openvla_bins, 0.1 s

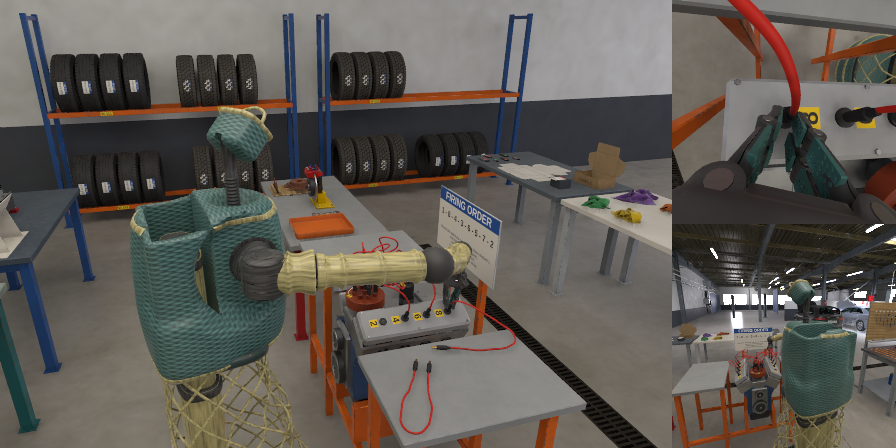R 469 325 2031, -12 93 36, -99 -10 -6, 15. Base. Camera 1128, -1 -93 -37

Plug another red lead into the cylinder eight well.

130 129 129 125 141 146 0 128 128 128
